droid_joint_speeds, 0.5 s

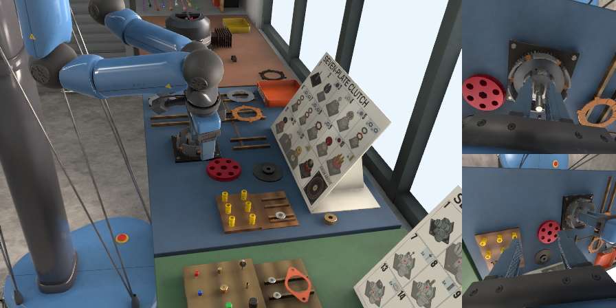R joints 23 -9 113 21 -109 -29, 359 -251 164, 3 35 -94, -22 92 34, 63. L joints -43 4 82 0 -86 47, 356 -38 55, 0 0 -100, -7 100 0, 25. Torso joints 832. Base. Camera 295 -1065 697, 13 81 -57, 99 -13 4

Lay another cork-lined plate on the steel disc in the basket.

[0.00, 0.00, 0.00, 0.00, 0.00, 0.00, 0.33, 0.03, -0.04, 0.42, 0.00, -0.38, -0.03, 0.73, 0.000, 0.000, 0.000, 0.000]
